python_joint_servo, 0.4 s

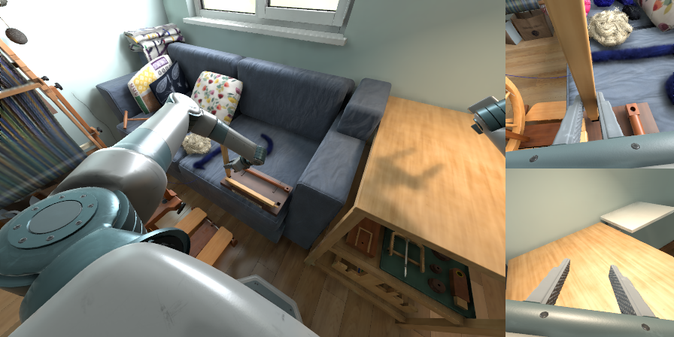R joints 73 32 -59 76 11 -74 -97, 933 -377 984, 82 -41 -39, -54 -78 -31, 70. L joints 80 39 -125 90 55 -91 -26, 585 488 612, 2 74 -67, 100 -4 -1, 24. Torso joints 578. Base. Head 32 49. Camera 123 41 1301, 56 35 -75, 52 -85 0
right.servo_j([1.281, 0.556, -1.029, 1.321, 0.191, -1.291, -1.692])
right.gripper.move(0.070)
left.servo_j([1.393, 0.682, -2.178, 1.563, 0.953, -1.588, -0.453])
left.gripper.move(0.024)
torso.move(0.578)
base.move(0.000, 0.000, 0.000)
head.move(0.550, 0.849)

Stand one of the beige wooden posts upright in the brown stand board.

left.servo_j([1.375, 0.671, -2.177, 1.532, 0.948, -1.573, -0.458])
left.gripper.move(0.014)
head.move(0.548, 0.849)
